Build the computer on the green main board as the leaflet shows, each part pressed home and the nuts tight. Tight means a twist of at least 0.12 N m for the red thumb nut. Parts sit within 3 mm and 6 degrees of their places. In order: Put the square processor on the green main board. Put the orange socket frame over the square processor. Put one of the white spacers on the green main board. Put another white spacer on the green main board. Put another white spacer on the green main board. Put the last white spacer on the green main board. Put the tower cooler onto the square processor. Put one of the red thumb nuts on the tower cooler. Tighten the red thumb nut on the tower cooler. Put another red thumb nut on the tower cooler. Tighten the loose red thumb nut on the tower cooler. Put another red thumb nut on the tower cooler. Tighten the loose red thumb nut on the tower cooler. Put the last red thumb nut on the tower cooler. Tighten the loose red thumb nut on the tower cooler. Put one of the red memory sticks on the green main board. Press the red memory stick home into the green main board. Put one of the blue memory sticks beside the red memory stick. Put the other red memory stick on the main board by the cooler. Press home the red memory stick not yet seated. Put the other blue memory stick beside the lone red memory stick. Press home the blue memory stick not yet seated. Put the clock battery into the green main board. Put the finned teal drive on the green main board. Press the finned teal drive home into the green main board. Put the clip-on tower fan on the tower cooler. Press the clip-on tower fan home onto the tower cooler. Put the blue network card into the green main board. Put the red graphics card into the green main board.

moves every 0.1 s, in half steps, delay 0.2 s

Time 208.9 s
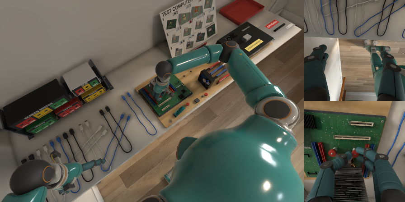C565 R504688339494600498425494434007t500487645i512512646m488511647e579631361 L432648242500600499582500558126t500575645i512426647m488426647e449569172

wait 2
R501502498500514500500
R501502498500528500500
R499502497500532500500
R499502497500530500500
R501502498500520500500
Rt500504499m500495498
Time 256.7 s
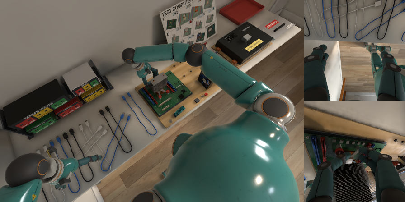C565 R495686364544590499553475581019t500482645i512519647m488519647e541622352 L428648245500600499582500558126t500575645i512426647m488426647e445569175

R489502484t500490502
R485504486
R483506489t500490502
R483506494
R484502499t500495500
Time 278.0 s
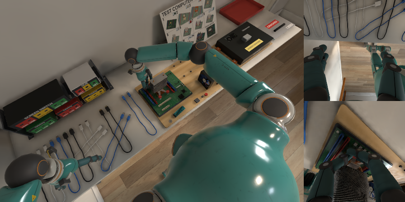C565 R488689359526596490527503596000t500488643i512491639m488511647e546623355 L428648245500600499582500558126t500575645i512426647m488426647e445569175

R499500502500500500500
hold
R499500502
hold
hold
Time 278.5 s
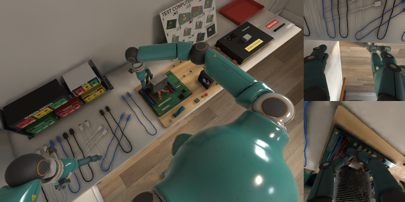C565 R488689359526596488531503595000t500488643i512491639m488511647e546623355 L428648245500600499582500558126t500575645i512426647m488426647e445569175

hold
R499500502500506500500
R498500503500516500500t500529483i500490493m500470483
R500500504500522500500
R500500504500524500500
R500500504500520500500
R498500503500514500500
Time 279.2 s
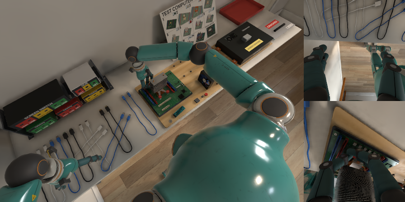C565 R488689359525596485541503591000t500488643i512491639m488512647e546624355 L428648245500600499582500558126t500575645i512426647m488426647e445569175

hold
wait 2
R500500500500500500500
hold
Rt500528483i500491494m500469482
hold
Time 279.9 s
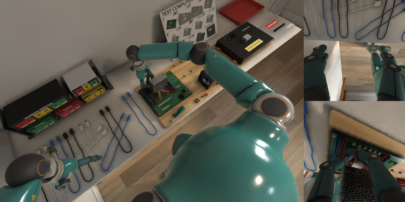C565 R488689359524596483548503588000t500489643i512491639m488512647e547624355 L428648245500600499582500558126t500575645i512426647m488426647e445569175

Rt500523487i500492495m500474486
R499500502502502501500t500509496i500497498m500489496
R501500503502504501500t500499500i500501500m500501500
Rt500497500i500503500m500502500
Rt500497500i500504500m500503500
R500500500500502500500t500496500i500506501m500503500
R500498500t500494501i500520505m500505500
R500492500t500496501i500522506
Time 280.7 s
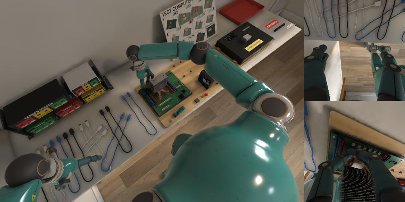C565 R488689359523596484549503587002t500485644i512493639m488515647e547624355 L428648245500600499582500558126t500575645i512426647m488426647e445569175

R502486501501498498500i500526507m500502499
R501480506t500499501i500524507
R498472511i500522506
R483466523i500505502
R474466533t500503500i500496500m500497500
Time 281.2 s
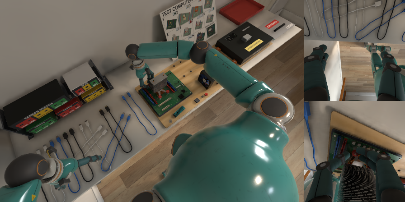C565 R487686360524596484549502587022t500480645i512520646m488519646e546622355 L428648245500600499582500558126t500575645i512426647m488426647e445569175

R478448527
R494424510500498500500i500493499
R504402500t500502499i500497499
R514390497500498500500t500508497i500493497m500495498e512436503
R533406493501478503500t500501500i500498500m500499500e540430519
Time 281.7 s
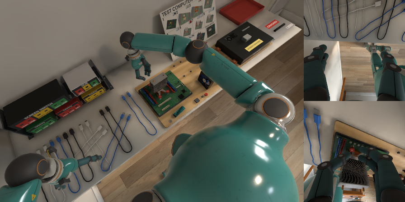C565 R483671365524596484548502588017t500483645i512519647m488516646e541613352 L428648245500600499582500558126t500575645i512426647m488426647e445569175

R556438486501452506500t500504499i500496499m500496499e574432533
R578478481500432507500t500496502i500501501m500502501e595454541
R588500480500424507500i500501501e607476540
R597516478499418509500m500503501e614494537
R603520475499414509500
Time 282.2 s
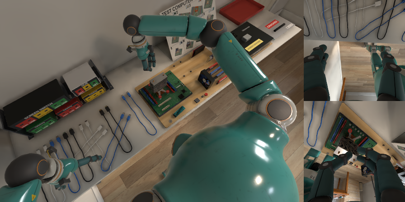C565 R497654362523597495512503599012t500486645i512515646m488514646e561599360 L428648245501600499582500558126t500575645i512426647m488426647e445569175

R607520473501412510500
R607522473501412510500
R606522475497412508500
R608522476492412505500
R607522478491412504500
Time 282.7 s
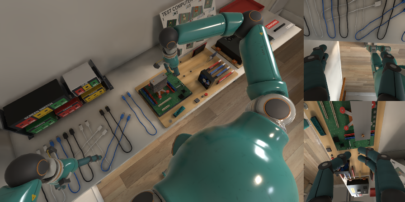C565 R525659357510599511436498577016t500483646i512516647m488516646e596600364 L428648245501600499582500558126t500575645i512426647m488426647e445569175

R607522478489412502500
R607520478489412502500
R607520478489412502500
R604526478489412502500
R597534478489416502500
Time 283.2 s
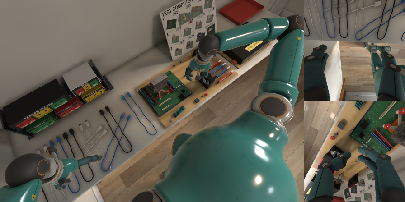C565 R554665351498600506400498506016t500483646i512516647m488516646e632599350 L428648245501600499582500558126t500575645i512426647m488426647e445569175

R566534482492442502500
R528526489497476501500
R506524494
R500524496
R502524497
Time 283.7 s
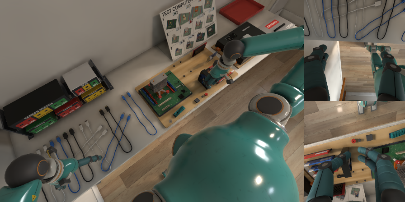C565 R571672346495600498410494458016t500483646i512516647m488516646e645595337 L428648245500600499582500558126t500575645i512426647m488426647e445569175

R502524497
R500524496
R500524496
R502520494
R502516497
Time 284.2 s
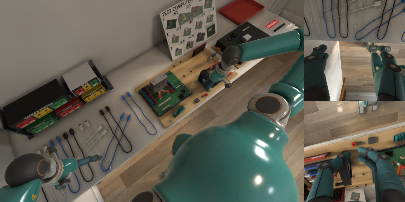C565 R571679345495600498409495458016t500483646i512516647m488516646e644597339 L428648245500600499582500558126t500575645i512426647m488426647e445569175

R501510498
hold
hold
hold
R500500500
hold
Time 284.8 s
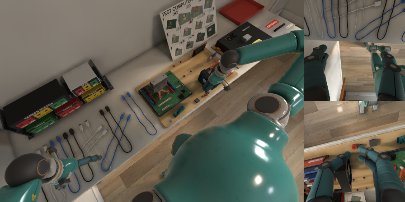C565 R571682344495600498409495458016t500483646i512516647m488516646e644597340 L428648245500600499582500558126t500575645i512426647m488426647e445569175

hold
R501514503
R501530503
R502538501498498499500
R502542501e492526516
R500548500e494532517
R500542500
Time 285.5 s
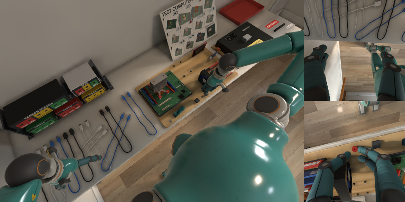C565 R572689345496600497410495457016t500483646i512516647m488516646e643601343 L428648245500600499582500558126t500575645i512426647m488426647e445569175

R500522500
R500506500
R500502500
hold
Rt500503500i500497500m500498500
Rt500505500i500495500m500495500
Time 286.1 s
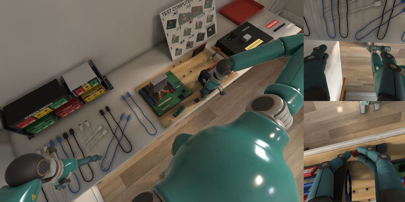C565 R572695345496600497410495457016t500483645i512516647m488516646e642605344 L428648245500600499582500558126t500575645i512426647m488426647e445568175

Rt500505500i500495500
Rt500505500i500495500m500495500
Rt500501500i500499500m500499500
Rt500504498i500497499m500497499
Rt500505497i500497498m500497498
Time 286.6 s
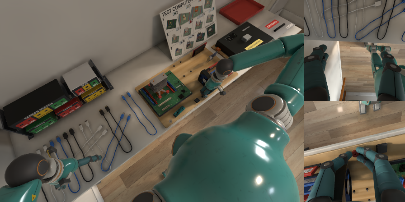C565 R572695345496600497410495457009t500486646i512512647m488512647e642604344 L428648245500600499582500558126t500575645i512426647m488426647e445568175

Rt500507497i500495498m500496498
Rt500506498
Ri500496499m500496499
hold
hold
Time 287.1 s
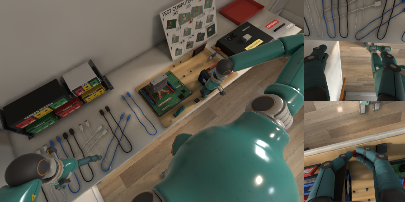C565 R572695345496600497410495457008t500487645i512512647m488512647e642605345 L428648245500600499582500558126t500575645i512426647m488426647e445568175

R500496500
R502492501
R502486501
R500476500
R497450501
R498424503
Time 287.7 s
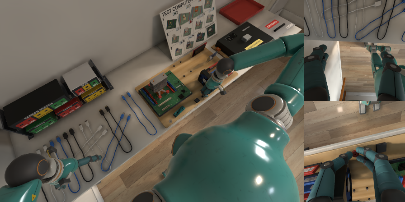C565 R572694345496600497410495457008t500488645i512512647m488512647e642603344 L428648245500600499582500558126t500575645i512426647m488426647e445568175

R498400506
R495388508500504500500
R477400514500524500500
R455426519500546500500
R436458526500568500500
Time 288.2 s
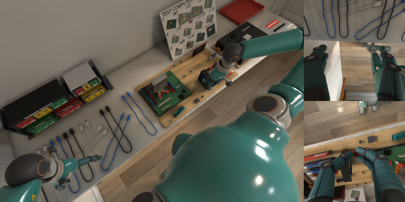C565 R571669346495600498408495460008t500488645i512512647m488512647e645594337 L428648245500600499582500558126t500575645i512426647m488426647e445568175

R424480530500582500500
R417490530502590501500e421544573
R415492529503590499500
R417494530503590499500
R416494532502592501500
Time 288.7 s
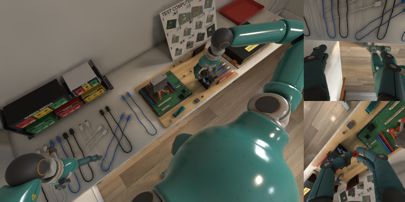C565 R552660353496600502404495528008t500488645i512512647m488512647e627605355 L428648245500600499582500558126t500575645i512426647m488426647e445569175

R417494530502592501500
R417492530502590501500
R417494530502590501500e406504521
R417494530502592501500e408502515
R417492530502590501500e405496508
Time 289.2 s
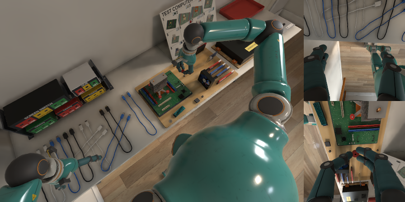C565 R529658362500600505457496590008t500488645i512512647m488512647e601610365 L428648245500600499582500558126t500575645i512426647m488426647e445569175

R417494530500590500500
R416492532502592501500
R419496531503590499500
R425506528502586501500
R437526524502578501500
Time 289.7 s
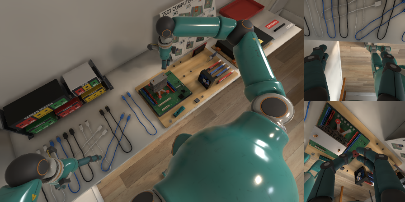C565 R507657370505600503539495592008t500488645i512512647m488512647e575610365 L428648245500600499582500558126t500575645i512426647m488426647e445569175

R459568516502548501500
R480602506e485546498
R506606487500502500500e511548505
R522584469e528540508
R525556464
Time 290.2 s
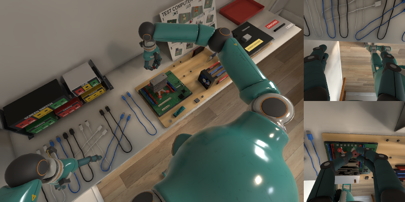C565 R495670374507600501575494566008t500488645i512512647m488512647e565616363 L428648245500600499582500558126t500575645i512426647m488426647e445569175

R517522473
R510506488
hold
hold
hold
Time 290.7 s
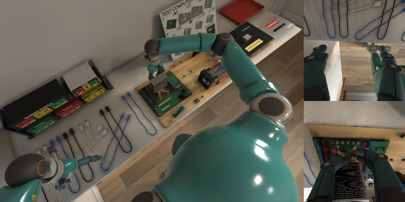C565 R500683367506600501575494566008t500488645i512512647m488512647e571622365 L428648245500600499582500558126t500575645i512426647m488426647e446569175

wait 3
R498500499
R498504499499500502500
R498506499497500501500
R500506500
R498506499
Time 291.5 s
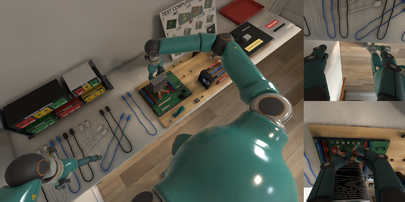C565 R499683367506600500575495566008t500488645i512512647m488512647e571623365 L428648245500600499582500558126t500575645i512426647m488426647e446569175

R498510499
R500512500
R500512500t500504499i500495498m500495498
R500512500
R500512500
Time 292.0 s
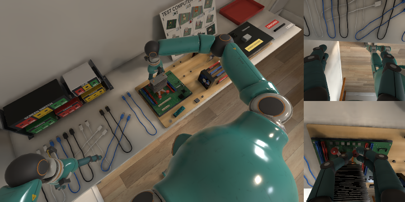C565 R499686367506600500575496566008t500487646i512512647m488512647e570624365 L428648245500600499582500558126t500575645i512426647m488426647e446569175

R500512500
R500510500
hold
R500500500
hold
hold
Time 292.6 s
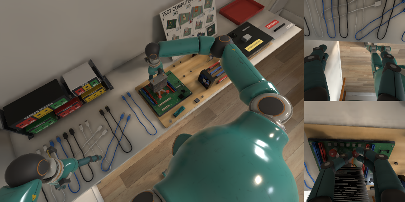C565 R499688367506600500575496566007t500487646i512511647m488512646e570625365 L428648245500600499582500558126t500575645i512426647m488426647e446569175

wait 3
R498502499500512500500
R498502499500526500500
R498502499500532500500
R499502502500532500500
R500502500500520500500
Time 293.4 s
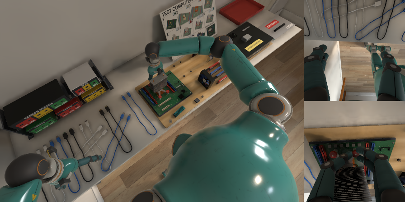C565 R499688367506600499584495554007t500487646i512511647m488512647e570626365 L428648245500600499582500558126t500575645i512426647m488426647e446569175

hold
hold
Ri500497499m500496499
R500500500500496500500t500501500i500499500m500499500
R502500501494484494500t500499500i500501500m500501500
R505500503486470489500t500498500i500502500m500502500
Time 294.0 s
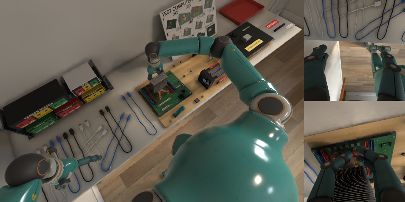C565 R499688367506600499588495547008t500487646i512512647m488513647e570626365 L428648245500600499582500558126t500575645i512426647m488426647e446569175

R502500504480460483500t500497500i500504500m500504500
R498500506479456482500t500496500i500505500m500505500
R497500505480458483500t500495499i500505500m500505500
R496502502484464485500t500495499i500504500
R497500501489478491500t500497499
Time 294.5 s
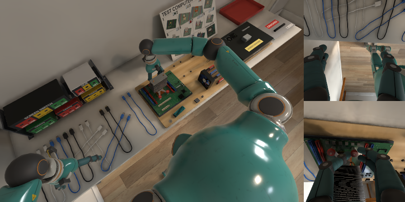C565 R500688368522597487566495575019t500481646i512517647m488517647e560626362 L428648245500600499582500558126t500575645i512426647m488426647e446569175

Rt500500499
Rt500501500
hold
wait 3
R501502503
R500502507
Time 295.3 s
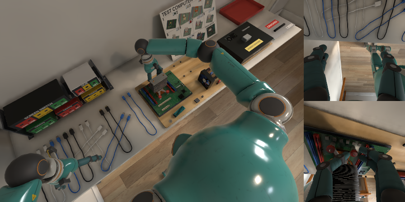C565 R500688368527595485559496581022t500480646i512519647m488519647e556627360 L428648245500600499582500558126t500575645i512426647m488426647e446569175

R501502510
R501502510503498499500
R500502512
R499502513
R500500514t500503499
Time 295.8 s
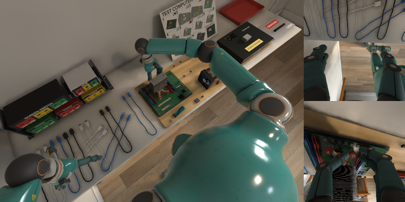C565 R500688370528595486558495581024t500478646i512519647m488519647e555627360 L428648245500600499582500558126t500575645i512426647m488426647e446569175

R500500514t500504499
R503500514t500505499
R507500511t500506499
R510500511t500506498
R511500512t500507498
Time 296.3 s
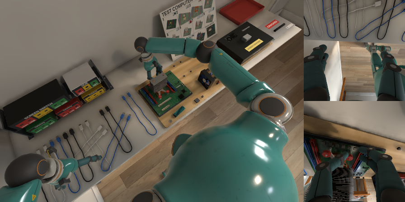C565 R499688373528595486558495581025t500477646i512519647m488519647e554626359 L428648245500600499582500558126t500575645i512426647m488426647e446569175

R514502511t500508498
R516502508t500507498
R518500502498500499500t500506498
R517500499
R515500498
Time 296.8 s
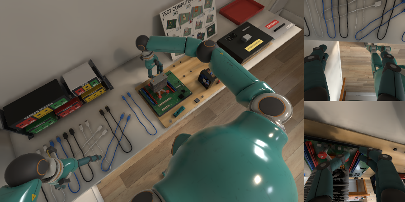C565 R501688375527595486559495581020t500482645i512519647m488519647e557626360 L428648245501600499582500558126t500575645i512426647m488426647e446569175

R511500498t500499501
R509500496t500497501
R509500494t500496502
R510500492t500495502
R508500491t500494502e511494505
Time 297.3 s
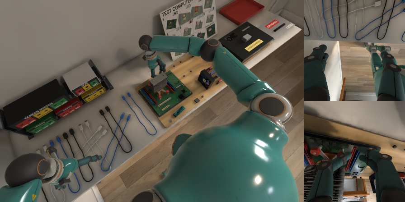C565 R505688375528595486558495581018t500484644i512519647m488519647e560627362 L428648245500600499582500558126t500575645i512426647m488426647e446569175

R505502489
R501500487t500493501
R498500485
R496500483t500492502
R494500484t500491502
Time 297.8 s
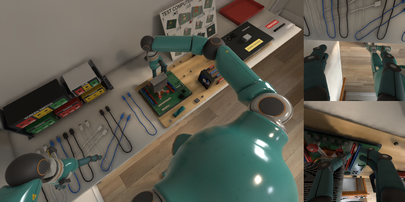C565 R507688373528595486558495581019t500483644i512519647m488519647e563626362 L428648245500600499582500558126t500575645i512426647m488426647e446569175

R490500486t500490503
R486500489
R482500491t500490503
R483500494
R482498498t500494501
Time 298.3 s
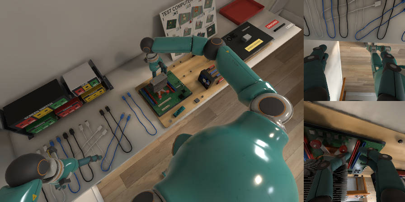C565 R506688370528595485558495581022t500480646i512519647m488519647e562626362 L428648245500600499582500558126t500575645i512426647m488426647e446569175

R484500499t500497500
R486500500t500500499
R489502502t500504499
R490502505t500506499
R491504506t500506499
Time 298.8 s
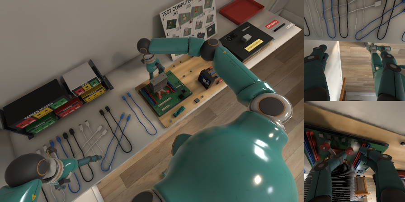C565 R502687369528595485558496581029t500473647i512519647m488519647e558626361 L428648245500600499582500558126t500575645i512426647m488426647e446569175

R492504509t500506499
R494504513t500506499
R497502512t500506499
R500502514t500507498
R500502514t500507498
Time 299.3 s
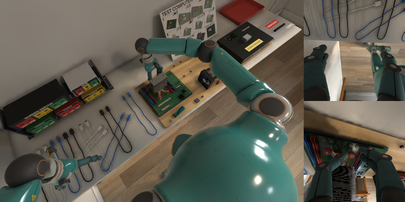C565 R499688371527595485558496581025t500477646i512519647m488519647e555626360 L428648245500600499582500558126t500575645i512426647m488426647e446569175

R502500515
R508500514t500507498
R511500512t500507498
R512500510
R514500509
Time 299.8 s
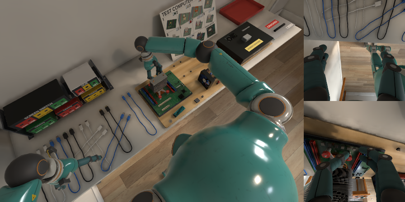C565 R499688374527595485558496581023t500479646i512519647m488519647e555626359 L428648245500600499582500558126t500575645i512426647m488426647e446569175

R517500506
R518500502
R517500499t500501499
R513500499t500498501
R511502498t500496501
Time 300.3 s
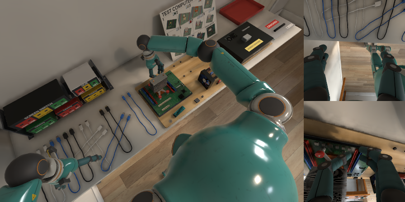C565 R502688375527595486558495581017t500485644i512519647m488519647e558626361 L428648245500600499582500558126t500575645i512426647m488426647e446569175

R510502495t500496502
R510502492t500495501
R508500491
R508500488t500494502
R504500486t500493502
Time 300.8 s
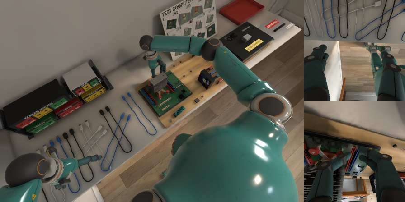C565 R505688375527595486559495581018t500484644i512519647m488519647e561626362 L428648245500600499582500558126t500575645i512426647m488426647e446569175

R499500487
R495500485t500492502
R494500484
R491498485t500491503
R487498487t500490503
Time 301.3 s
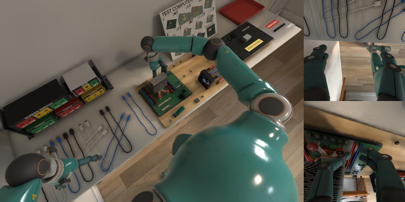C565 R507688372528595486558495581019t500483644i512519647m488519647e563627362 L428648245500600499582500558126t500575645i512426647m488426647e446569175

R484500488t500489503
R480500490
R479500492t500490502
R479500496
R483500501
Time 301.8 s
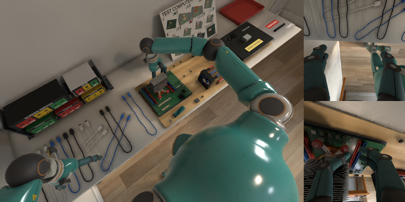C565 R505688369528595485558495581024t500478646i512519647m488519647e561627362 L428648245500600499582500558126t500575645i512426647m488426647e446569175

R486502503t500499500
R491500504t500505499
R492502505t500507499
R492504509t500506499
R492504509t500506499
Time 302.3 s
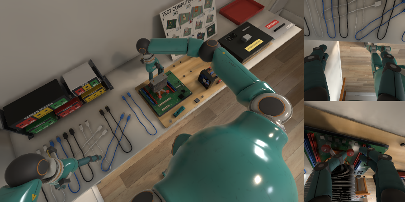C565 R501688369528595485558496581028t500474647i512519647m488519647e557627360 L428648245500600499582500558126t500575645i512426647m488426647e446569175

R495504511t500506498
R499502513t500507498
R499500516t500507498
R502500515t500507498
R505502515t500508498
